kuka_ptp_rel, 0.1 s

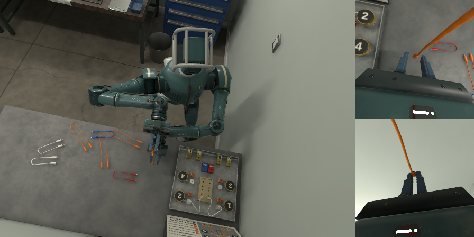R joints 135 53 -96 125 42 -89 -99, 491 -237 1328, 97 -26 -3, 26 97 0, 11. L joints 85 -15 -95 81 48 -76 79, 451 -219 917, 57 -24 -79, -39 -92 0, 32. Torso joints 360. Base. Camera 740 -279 2203, -39 17 -91, 14 98 12

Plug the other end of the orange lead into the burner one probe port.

R: GRIP(0.5)
L: PTP_REL {A1 0.00, A2 -0.02, A3 0.03, A4 -0.17, A5 0.03, A6 0.09, A7 -0.14}
